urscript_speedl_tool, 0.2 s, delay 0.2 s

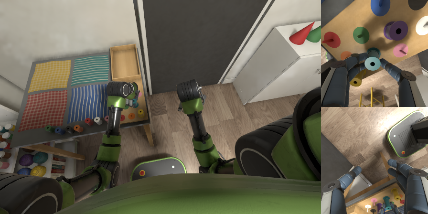R 127 674 354, 0 100 0, -33 0 -94, 60, tips 0 -39 145, 12 38 146, -12 38 146. L -154 750 406, 0 100 0, 43 0 90, 23, tips 0 18 145, 12 -22 146, -12 -20 146. Base. Camera 808, 0 90 44, 100 0 0

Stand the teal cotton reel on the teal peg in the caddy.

speedl(in_tool([0.000, 0.000, 0.000, 0.00, 0.00, 0.00]), a=5) # right
rq_move(133) # right
set_thumb([0.000, 0.000, 0.000]) # right
set_index([0.000, 0.000, 0.000]) # right
set_middle([0.000, 0.000, 0.000]) # right
speedl(in_tool([0.002, 0.004, 0.019, 0.00, 0.00, 0.00]), a=5) # left
rq_move(240) # left
set_thumb([0.000, 0.000, 0.000]) # left
set_index([0.000, 0.000, 0.000]) # left
set_middle([0.000, 0.000, 0.000]) # left
set_base([0.000, 0.000, 0.00])
